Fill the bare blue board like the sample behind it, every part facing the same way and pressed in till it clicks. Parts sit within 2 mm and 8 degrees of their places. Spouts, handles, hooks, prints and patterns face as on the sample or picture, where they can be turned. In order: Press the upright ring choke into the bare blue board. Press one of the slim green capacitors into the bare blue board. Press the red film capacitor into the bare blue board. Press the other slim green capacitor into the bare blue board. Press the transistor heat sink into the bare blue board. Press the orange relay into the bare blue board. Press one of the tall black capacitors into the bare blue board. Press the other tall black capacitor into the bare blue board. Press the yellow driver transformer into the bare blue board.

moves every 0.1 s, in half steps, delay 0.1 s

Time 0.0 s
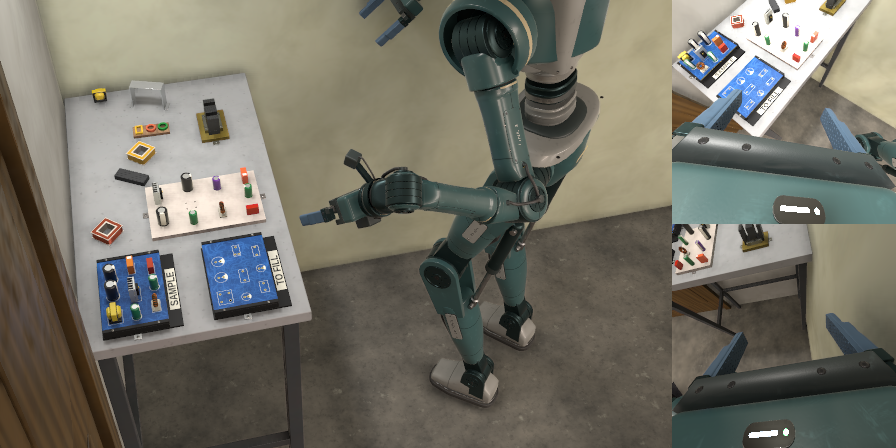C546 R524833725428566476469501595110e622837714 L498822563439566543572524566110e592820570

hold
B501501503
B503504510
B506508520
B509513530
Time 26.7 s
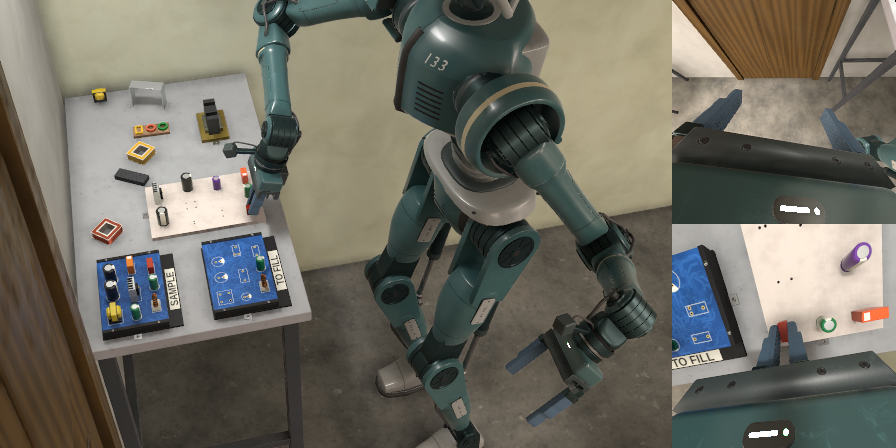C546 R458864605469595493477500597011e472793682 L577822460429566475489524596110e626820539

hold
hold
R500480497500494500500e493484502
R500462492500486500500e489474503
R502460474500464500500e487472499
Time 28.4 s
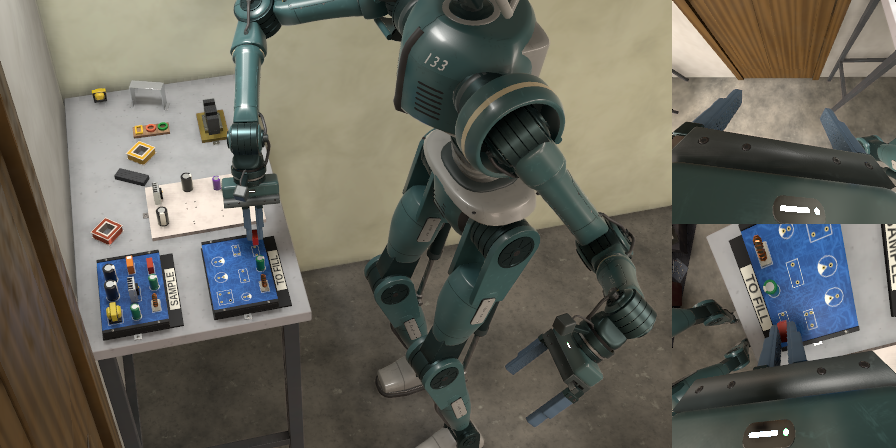C546 R462857576506595468402500481010e463782664 L576822460429566475489524596110e626820539

R500504497500496500500
hold
hold
R500506500
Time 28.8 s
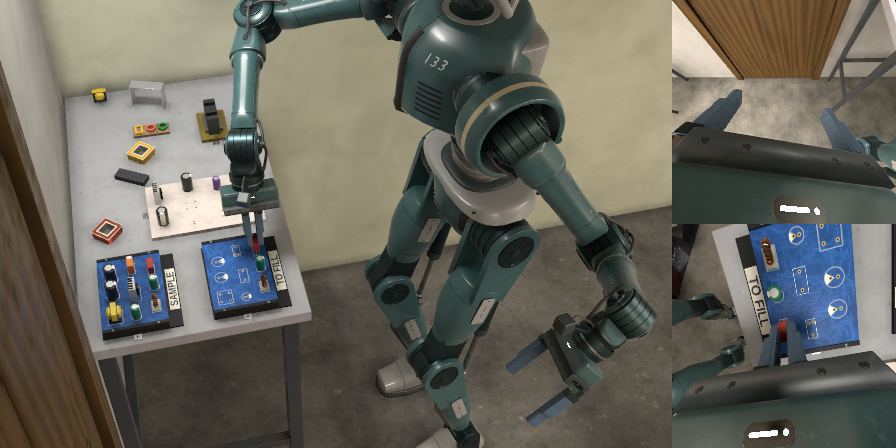C546 R462858575507595469403500477010e463782663 L577822460429566475489524596110e626820539

R500510500
R500512500
R499512501
R500510503
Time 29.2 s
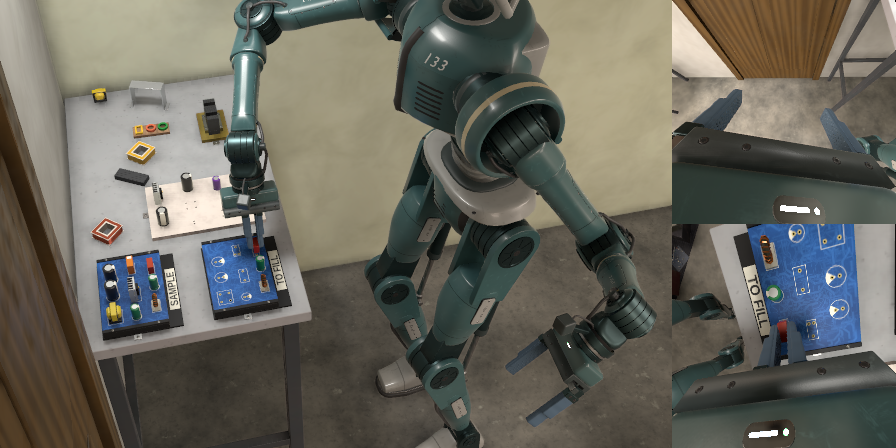C546 R462860575507595468403500477010e464783663 L577822460429566475489524596110e626820539

R500508503
hold
hold
hold
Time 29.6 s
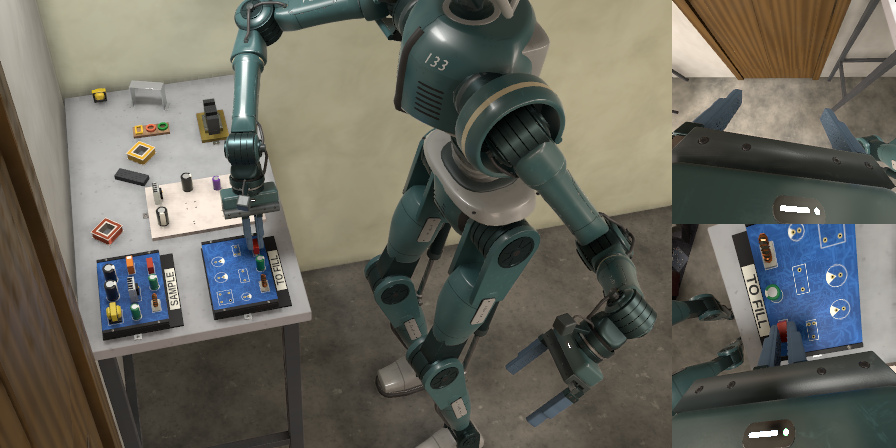C546 R462860575507594468403500477010e464783663 L577822460429566475489524596110e626820539

R500516503
R502524504501500499500
R502522504
hold
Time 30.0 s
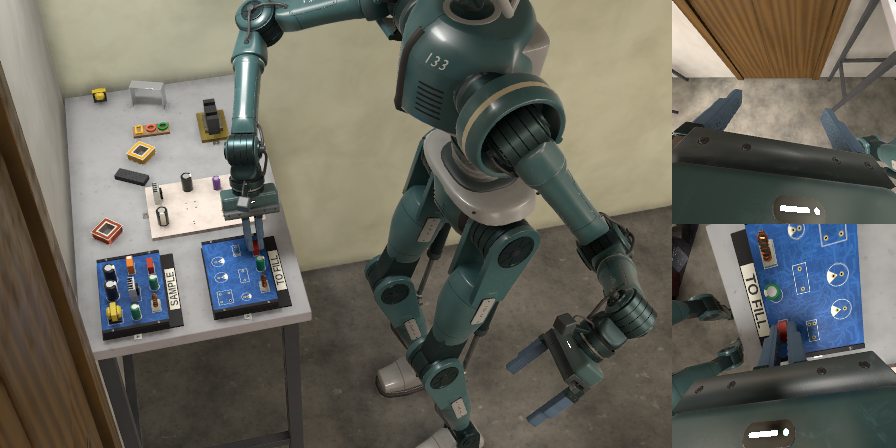C546 R462861575507594468403500477010e464784663 L577822460429566475489524596110e626820540

hold
R501510501
R501502501500500500510
R501500501500500500507
R500496500
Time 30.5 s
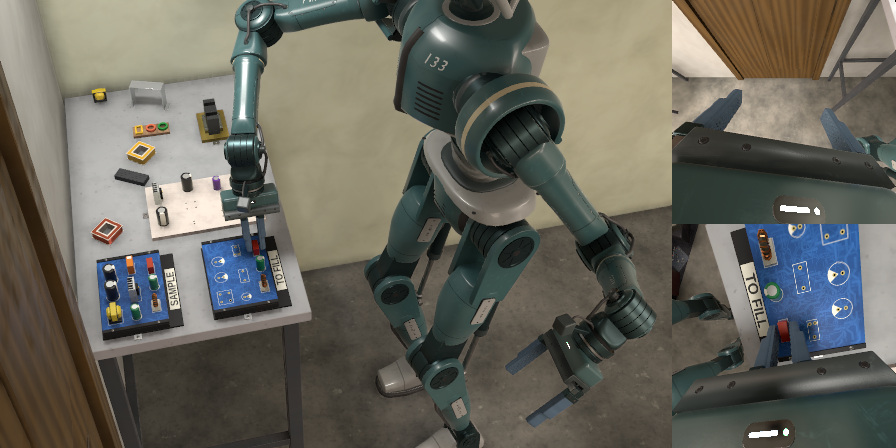C546 R462861575507594468403500477018e464784663 L576822460429566476489524596110e626820539

hold
hold
hold
R497486506500512500500
R496476516500526500500
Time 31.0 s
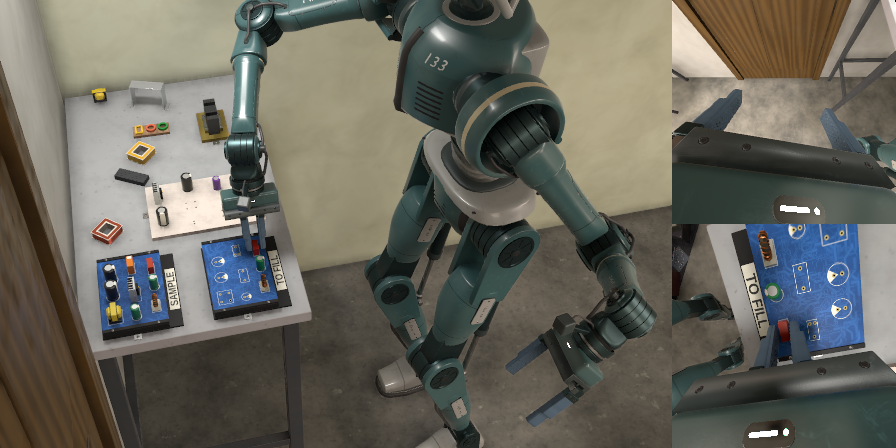C546 R462861575507594468402500478017e464783664 L576822460429566475489524596110e626820539

R494478527500548500500
R490486537500566500500
R490490540500574500500
R490494537500576500500
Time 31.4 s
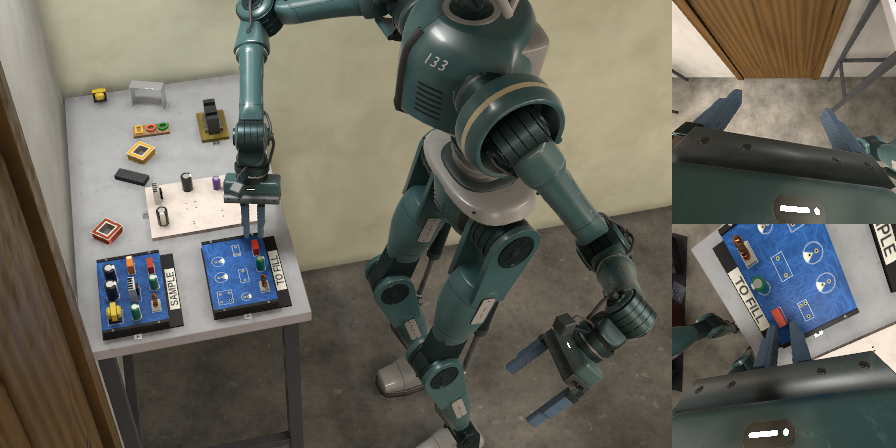C546 R460856582494594468402500518017e465783672 L576822460429566476489524596110e626820539

R491496533500578500500e508510518
R491496533500578500500e506512511
R493498534500578500500e507518507
R494498536500578500500e507520501
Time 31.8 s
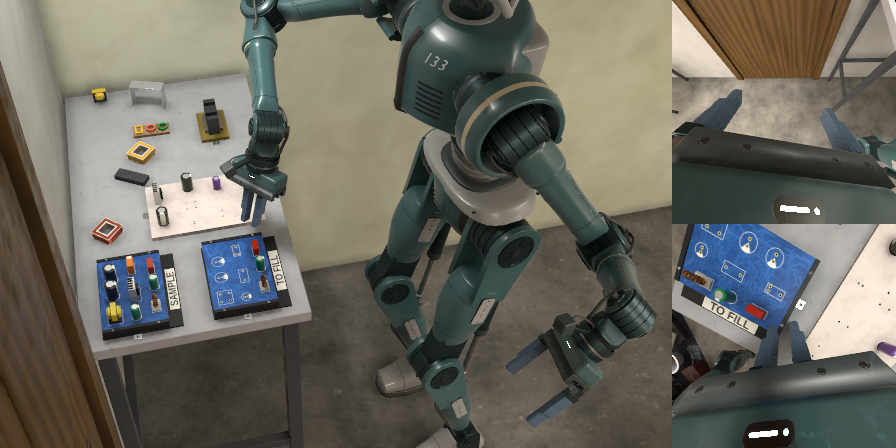C546 R459855588479594475423500564017e466785675 L577822460429566475489524596110e626820539

R496498534500578500500e506518497
R494498533499578501516
R496498534500576500500
R496498537500576500500
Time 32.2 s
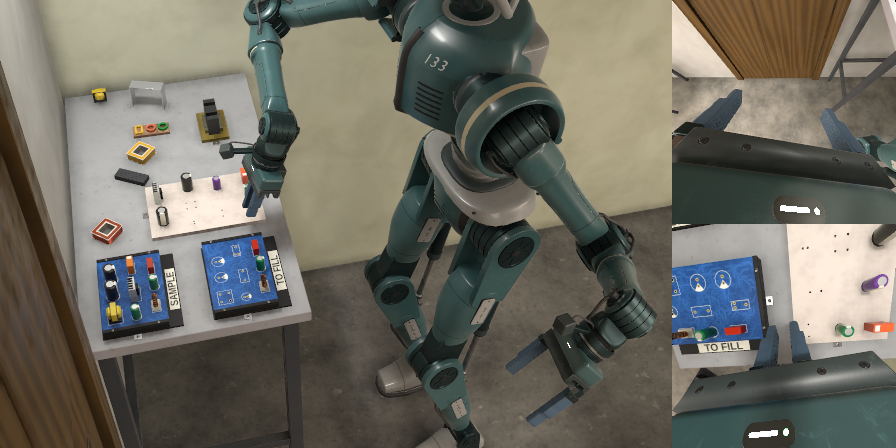C546 R457854597467594493479500598023e468790674 L577822460429566475489524596110e626820539

R499500537500578500500
R499500537500578500500
R499498540500576500500e505512494
R500500541500576500500
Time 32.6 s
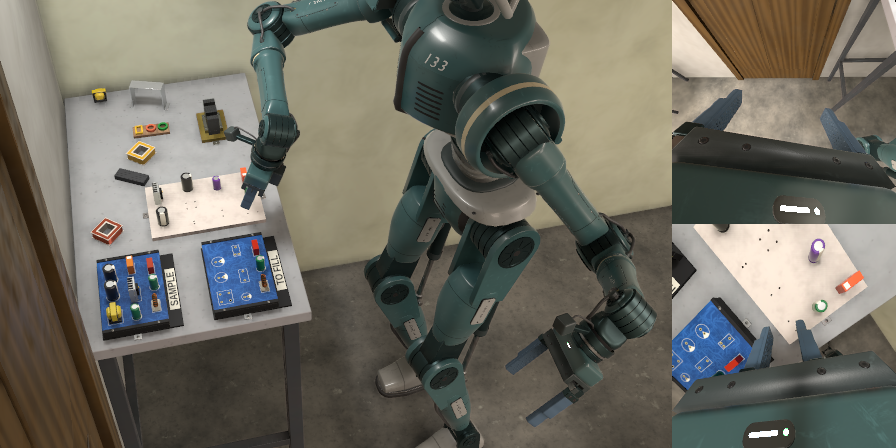C546 R457854604468594510531500595033e470794673 L577822460429566475489524596110e626820539

R500500541499572501500
R500504541500566500500
R498508534500550500500
R498512526500532500500
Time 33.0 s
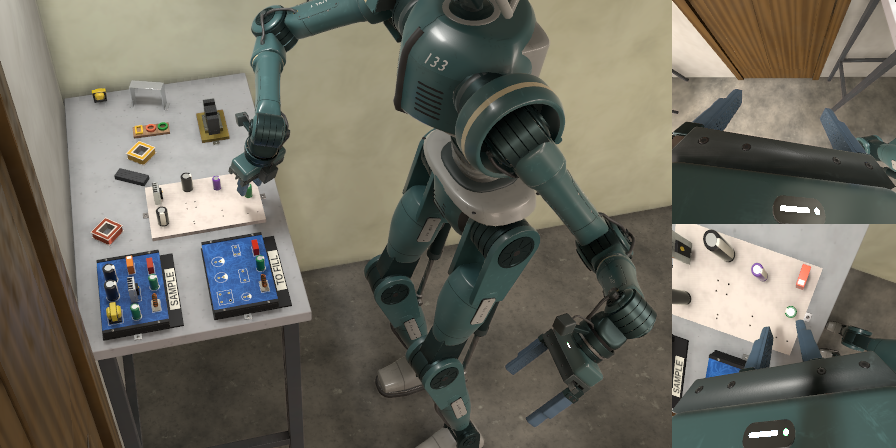C546 R457855614479594526579500562033e472798675 L577822460429566475489524596110e626820539

R498508514
hold
R500500497500500500500
hold
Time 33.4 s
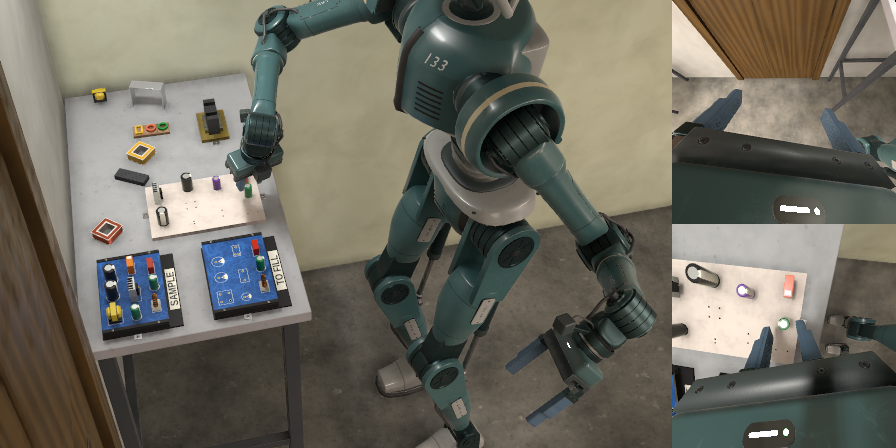C546 R457856617482594528584500554033e473798676 L577822460429566475489524596110e626820539

R500502500
R499510504
R497520506
R495526506500498500500
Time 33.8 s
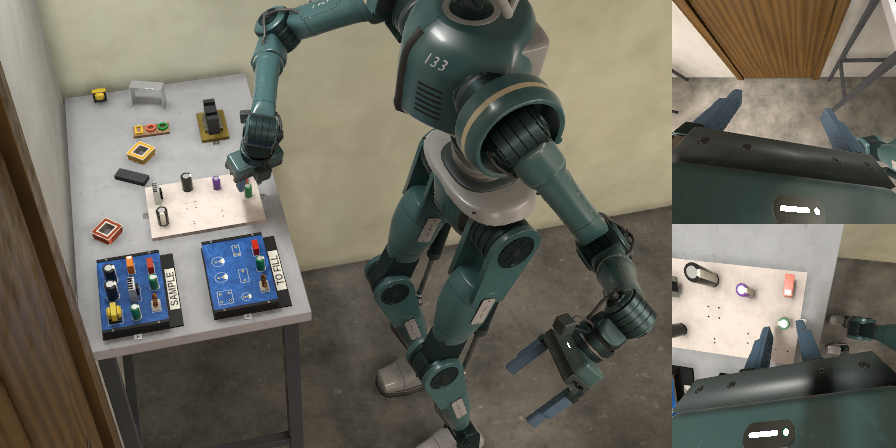C546 R456857617482594528584500554033e473799676 L577822460429566475489524596110e626820539

R495526509
R496520507
R499514504
hold
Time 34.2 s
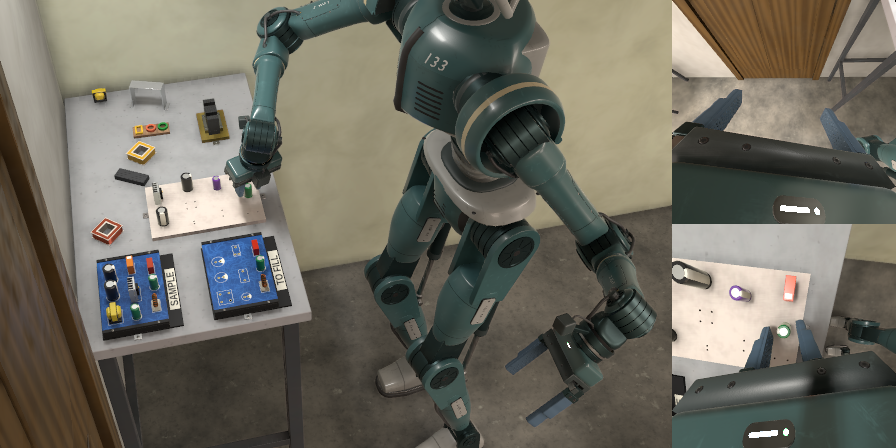C546 R455862618482594528584500554033e474800677 L576822460429566475489524596110e626820539

R500502500
R499500499500500500467
hold
hold
